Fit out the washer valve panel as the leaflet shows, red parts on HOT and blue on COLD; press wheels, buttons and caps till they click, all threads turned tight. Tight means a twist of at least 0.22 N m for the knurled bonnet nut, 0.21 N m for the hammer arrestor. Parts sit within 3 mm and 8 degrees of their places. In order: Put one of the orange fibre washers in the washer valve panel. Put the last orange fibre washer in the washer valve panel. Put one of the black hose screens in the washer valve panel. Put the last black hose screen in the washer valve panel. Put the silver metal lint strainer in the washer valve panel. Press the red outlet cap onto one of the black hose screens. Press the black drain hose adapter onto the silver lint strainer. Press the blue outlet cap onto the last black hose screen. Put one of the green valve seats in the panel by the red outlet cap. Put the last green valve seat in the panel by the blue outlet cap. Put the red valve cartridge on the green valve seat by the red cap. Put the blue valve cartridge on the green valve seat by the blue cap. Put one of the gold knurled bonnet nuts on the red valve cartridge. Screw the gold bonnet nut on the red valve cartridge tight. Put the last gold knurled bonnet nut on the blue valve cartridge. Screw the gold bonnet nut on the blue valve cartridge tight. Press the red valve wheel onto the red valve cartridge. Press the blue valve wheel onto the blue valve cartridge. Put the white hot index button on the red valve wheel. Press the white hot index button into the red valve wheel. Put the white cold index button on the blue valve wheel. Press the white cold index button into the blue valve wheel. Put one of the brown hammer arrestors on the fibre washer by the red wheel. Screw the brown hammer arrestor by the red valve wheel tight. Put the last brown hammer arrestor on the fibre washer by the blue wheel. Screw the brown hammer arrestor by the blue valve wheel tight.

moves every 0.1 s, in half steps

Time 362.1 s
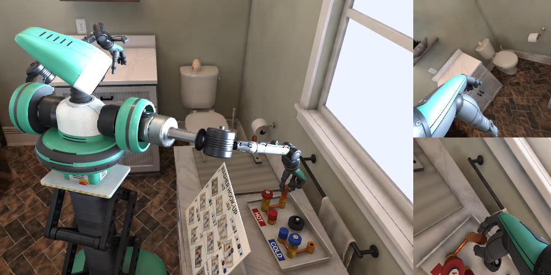C534 R597742515475595483580531552027t515526624i524567625m507567626r490540566l478539558e519660475 L401664631500600499480499402096t515512623i521394624m504394625r487393622l472396602e324660596

R500498502500466500500t500504500i500495500m500494500
R500498500500488500500t500499500i500494500m500500499
Rt500501500i500499500m500498499
Rt500507498i499497499m500496498r500500499
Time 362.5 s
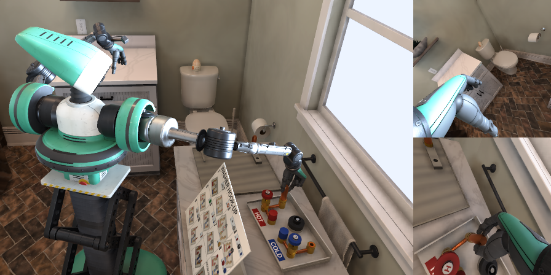C534 R597742515478595479571530564023t516526625i524564626m506565625r490540566l479539559e520661475 L401664631500600499480499402096t515512623i521394624m504394625r487393622l472396602e324660596

Rt500513497i499496498m500494498r500500497l500500498
Rt500512497l501500497
R498500498r500500497
Rr500500497l501501497
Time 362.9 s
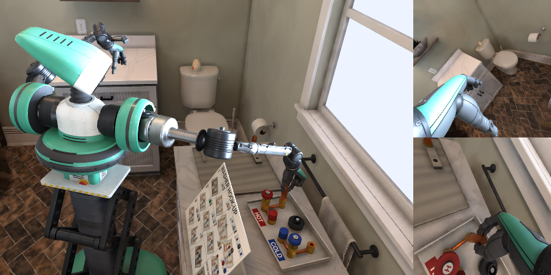C534 R597742515478595479571530564021t516528624i524563625m507565625r490540563l479539556e520661475 L401664631500600499480499402096t515512623i521394624m504394625r487393622l472396602e324660596

Rr500500497
Rt500510498r500500497l500500498
Rt500511497i499495499m499493498r500500497l500500498
Rt500512497l500500498
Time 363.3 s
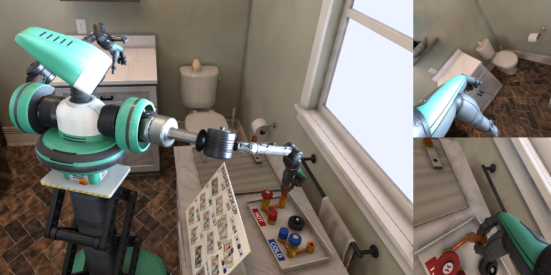C534 R597742515478595479571530564021t516528624i524563625m506565625r490540559l479540554e520660475 L401664631500600499480499402096t515512623i521394624m504394625r487393622l472396602e324660596

R500500498500506500500t501520494i498491497m499489496r500501498l500501498
R500500496500518500500t503530489i498486495m499484494
R502500496500532500500t503531487i498485494m499483493r499501499l500501499
R502500494500546500500t504532487m499482492r499501499l500501499
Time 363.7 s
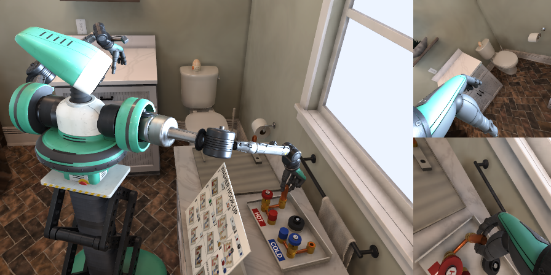C534 R597742515475596484581529551019t515529624i524562625m506565625r490541558l479541552e519660475 L401664631500600499480499402096t515512623i521394624m504394625r487393622l472396602e324660596

R502500494498554502500
R502500492498556502500m500482492r500501499l500501499
R502500492498556500500r500501499
R500500492498558500500
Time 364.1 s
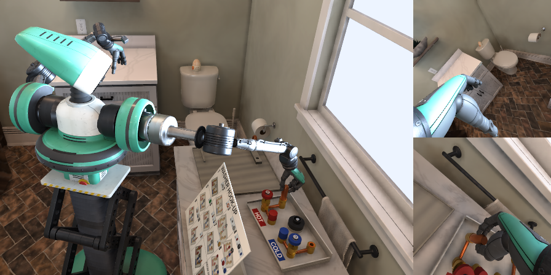C534 R597742515471596495595529514019t511529624i524560624m507566626r490542557l478542551e519657474 L401664632500600499480499402096t515512623i521394624m504394625r487393622l472396602e324660596

R500500490500558502500
R500500490500558502500t509531487i497488496m498480492r500501499
R500500490498550502500t511531487
R500500490498536502500t513531487m498480491
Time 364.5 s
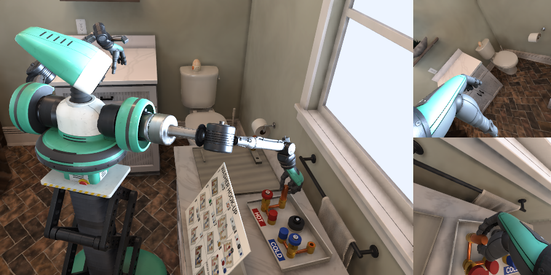C534 R597742515472596507593529479018t507530623i524559624m507566626r490543556l478542551e519656476 L401664632500600499480499402096t515512623i521394624m504394625r487393622l472396602e324660596

R498500490498524504500t515531487
R498500490498522504500
R500500498500496500500t517531487m499479491
hold
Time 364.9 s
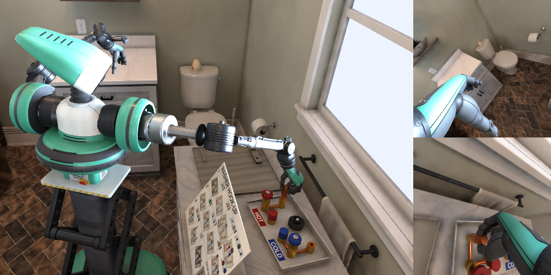C534 R597742515473596509593528476018t509530624i524559625m506566626r490543556l478542551e519655476 L401664632500600499480499402096t515512623i521394624m504394625r487393622l472396602e324660596

hold
Rt516532486i497488495
hold
Rt513523492i497491497m499485494
Rt504507499i499498500m499496499
Rt500499500i500501500m500501500
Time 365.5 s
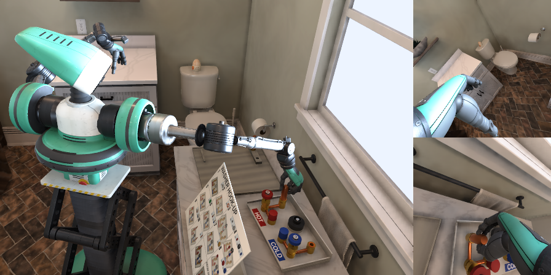C534 R597742515473596508593528476019t509529624i525560625m507566626r490543556l478542551e519655476 L401664631500600499480499402096t515512623i521394624m504394625r487393622l472396602e324660596

Rt500499500i500501500m500502500
Rt501499500i500502500m500502500
Rt501498500i500502500m500503500
Rt502494500i499507500m500505500r500499502l500499501
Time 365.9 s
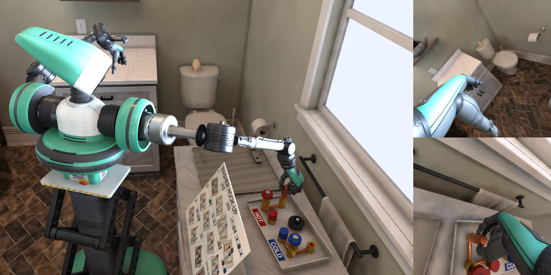C534 R597742515472596508593529476024t509527624i525563625m507568626r490543556l478542551e519656476 L401664631500600499480499402096t515512623i521394624m504394625r487393622l472396602e324660596

Rt505495500i499508500m500503500r500498504l500498504
Rt505497500i499507500m500501499r500499503l501497504
Rt504500500i499503500r500499506l501499505
Rt502501500i499500500
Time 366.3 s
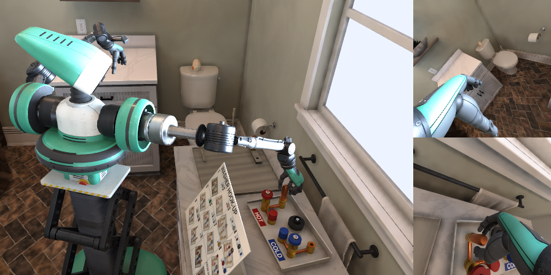C534 R597742515472596508593529476034t514522624i524571625m507571625r490541560l479539555e519656476 L401664631500600499480499402096t515512623i521394624m504394625r487393622l472396602e324660596

R500498500l500500503
Rr500500502
Rr500500502l500500502
Rr500500502
hold
Rr500499501
R500500502
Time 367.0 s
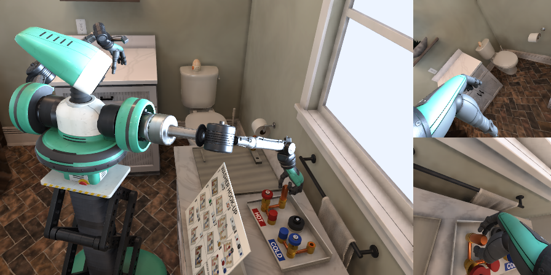C534 R597742515472596508593529476032t515523624i523570625m507570625r490541566l478539559e519656476 L401664631500600499480499402096t515512623i521394624m504394625r487393622l472396602e324660596

hold
hold
R500496500t500499500i500502500m500501500e498508496 Le504506504
R504478504t500497500i500504500m500503500
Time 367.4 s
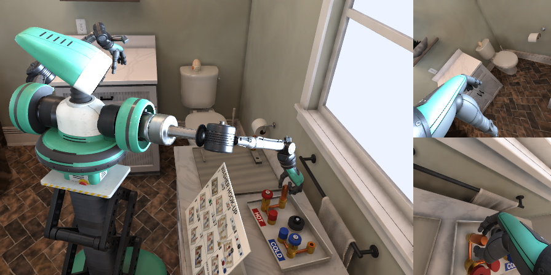C534 R597742515472596509593529476033t515523624i523570625m507571625r490540566l478539559e519656476 L401664631500600499480499402096t515512623i521394624m504394625r487393622l472396602e324660596

R507458514
R508444542500496498500
R501448572500490496500
R487460596500484494500
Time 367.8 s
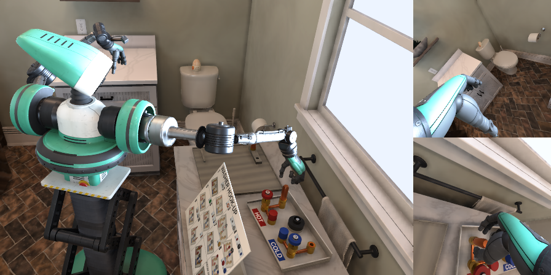C534 R598733522473596508593528478038t515520624i523574625m507573625r490540566l478539559e520657477 L401664631500600499480499402096t515512623i521394624m504394625r487393622l472396602e325661596

R477474607500478490500
R471484609500472490500
R467486609502470490500
R465490606503470488500
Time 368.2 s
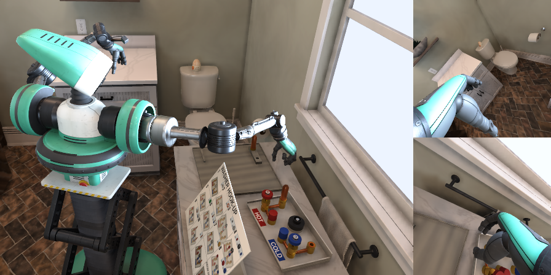C534 R593727547479598503598521498039t515520624i523574625m507573625r490540566l478539559e522659483 L401664631500600499480499402096t515512623i521394624m504394625r487393622l472396602e325661596

R465492606503470488500
R465496608503470488500
R465498608501470488500
R465500608501470488500
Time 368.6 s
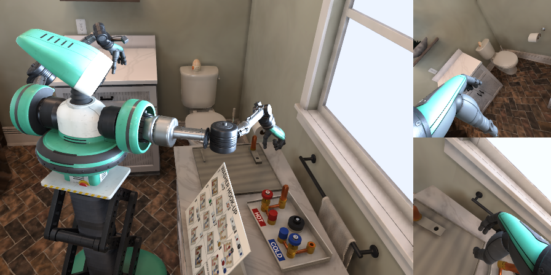C534 R585726571488599500597512520039t515520624i523574625m507573625r490540566l478539559e524665492 L401664631500600499480499402096t515512623i521394624m504394625r487393622l472396602e325661596

R465502606503470488500
R467506607503470488500
R471512607502472490500
R477520605500476490500
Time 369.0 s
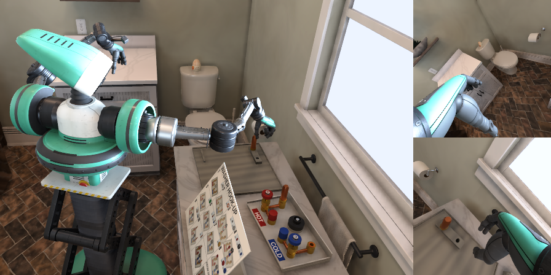C534 R579728594496600499591504542039t515520624i523574625m507573625r490540566l478539559e524673506 L401664631500600499480499402096t515512623i521394624m504394625r487393622l472396602e325661596

R481526599500482492500e486528581
R486528585502490496500
R493528568
R496532544
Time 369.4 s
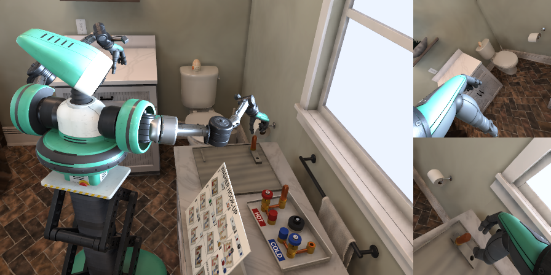C534 R575734613499600499587501550039t515520624i523574625m507573625r490540566l478539559e520679523 L401664631500600499480499402096t515512623i521394624m504394625r487393622l472396602e325661596

R499528524
R502516508
R500504500500500498500
hold
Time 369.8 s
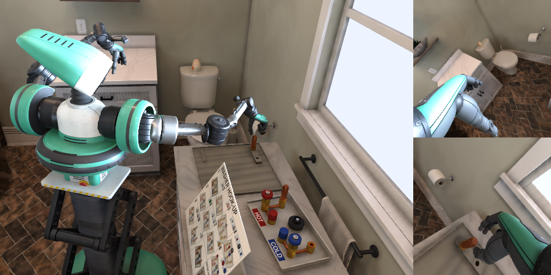C534 R575738617500600499587501550039t515520624i523574625m507573625r490540566l478539559e519681527 L401664631500600499480499402096t515512623i521394624m504394625r487393622l472396602e325661596

hold
R500514498
R500528498
R500538498
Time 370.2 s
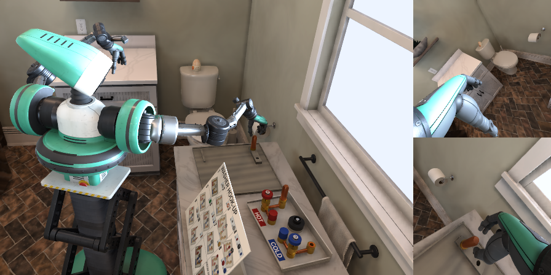C534 R575741616500600499587500549039t515520624i523574625m507573625r490540566l478539559e518682527 L401664631500600499480499402096t515512623i521394624m504394625r487393622l472396602e325661596

R500538500t500503500i500498500m499498500
R500532500t500504500i500496500m499496500
R500522500
R500510500t501506499i500498500m500498499
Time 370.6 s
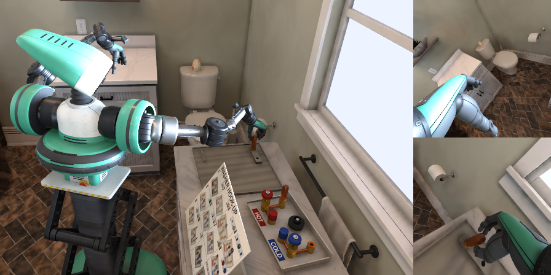C534 R575748616500600499587500549032t515523624i523571625m506570625r490540566l478539559e517684529 L401664631500600499480499402096t515512623i521394624m504394625r487393622l472396602e325661596

Rt500501500m500499500
Rt501506499i500497500m500497499r500500499
Rt501513497i499493499m500493498r500500497l501500498
Rt500502501i500497501m500497501r500501500l500500501
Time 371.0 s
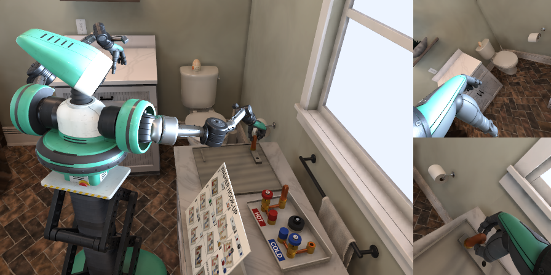C534 R575748616500600499587500549023t516530623i523568625m506567624r490540565l479539559e517685529 L401664631500600499480499402096t515512623i521394624m504394625r487393622l472396602e325661596

Rt499500501i500497500m500498501r500500501
Rt500502500r500500501l500500501
Rt501514495i499493497m500495497r500500498l501500498
Rt503524491i499489496m500490495r500500497
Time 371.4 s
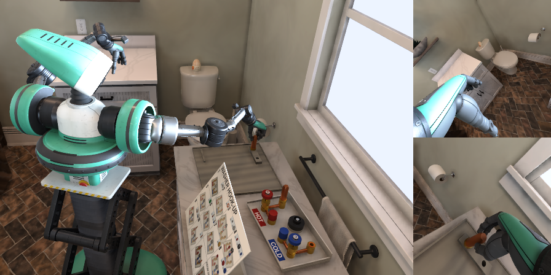C534 R575748616500600499587500549020t515531624i523566625m506565625r490540565l479539559e517685529 L401664631500600499480499402096t515512623i521394624m504394625r487393622l472396602e325661596

Ri499489496r500500497l501500497
Rt502523492i499487496m500489496r500500497
Rt502522492r500500497l500500498
Rt502523492i498486496m499488496r500500497l500500498
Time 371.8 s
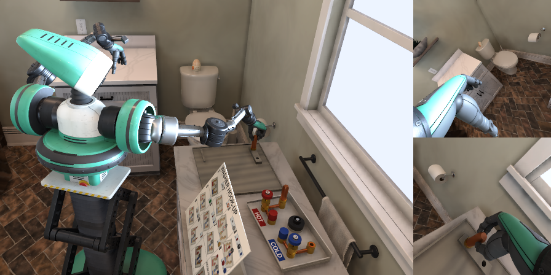C534 R575748616500600499587500549017t515533623i524565625m506564624r490540561l479540556e517685529 L401664631500600499480499402096t515512623i521394624m504394625r487393622l472396602e325661596

Rr500500497l500500498
R500496498
R500478494t503523491r500501498l500501498
R501458482500502500500
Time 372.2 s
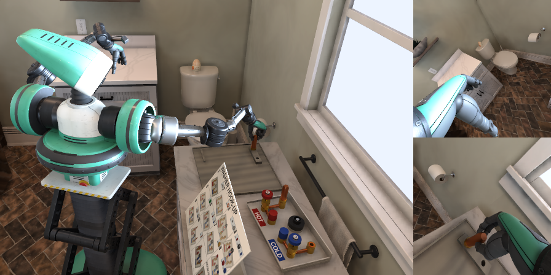C534 R575746616500600499587500549017t515532623i524564625m506564624r491540559l479540554e518684528 L401664631500600499480499402096t515512623i521394624m504394625r487393622l472396602e325661596

R504450450500510500500
R508452416500518500500r499501498l500501498
R511454396500528502500
R511454390500536502500
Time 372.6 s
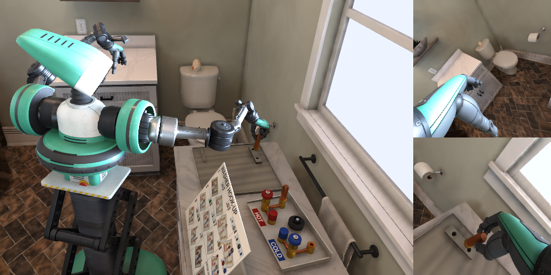C534 R577736600500600500593500538017t515532623i524564625m505564624r490541556l478541551e523677512 L401664631500600499480499402096t515512623i521394624m504394625r487393622l472396602e325661596

R511456390500540502500r500502499
R511458390500542500500
R513458391498544500500
R513460389498546502500
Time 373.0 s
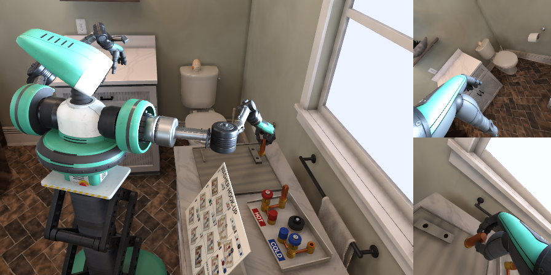C534 R580727577501600500600499507017t515532623i524564625m505564624r490543556l478541551e524667495 L401664631500600499480499402096t515512623i521394624m504394625r487393622l472396602e325661596

R515462389500548502500
R516464387500548502500e489466445
R516466387498548502500
R518468387498548500500
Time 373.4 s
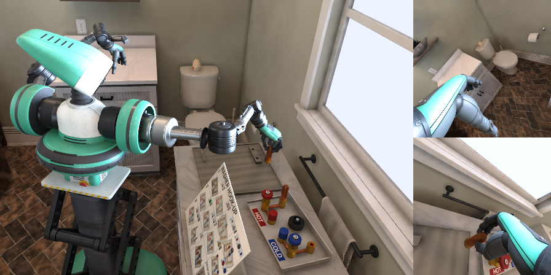C534 R583719553500600500596500472017t515532623i524564625m505564624r490543556l478541551e522659482 L401664631500600499480499402096t515512623i521394624m504394625r487393622l472396602e325661596

R518470387498550500500
R520472385500550502500
R522476385500548502500
R522482387498548500500
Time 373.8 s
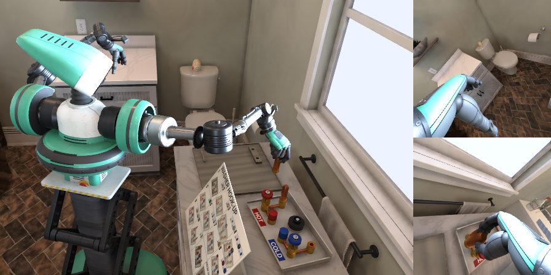C534 R587713528500600501580501439017t515532623i524564625m505564624r490543556l478541551e518653473 L401664631500600499480499402096t515512623i521394624m504394625r487393622l472396602e325661596

R521488387498546500500
R526492387498546500500
R526500387500544500500
R523508387500542500500
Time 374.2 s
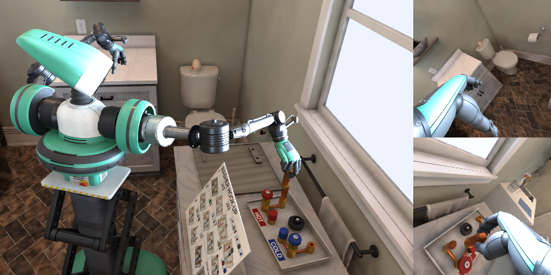C534 R592712503500600500554500416017t515532623i524564625m505564624r490543556l478541551e514649468 L401664631500600499480499402096t515512623i521394624m504394625r487393622l472396602e325661596

R521520389498538500500
R517528397498536500500e498512492
R510538416500530500500
R503544438500522500500
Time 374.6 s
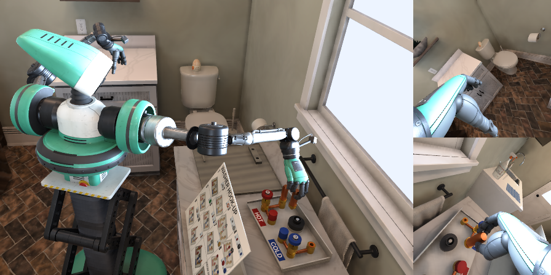C534 R596719481500600501530501405017t515532623i524564625m505564624r490543556l478541551e514651466 L401664631500600499480499402096t515512623i521394624m504394625r487393622l472396602e325661596

R500540462
R499530482
R498516494
R498504498
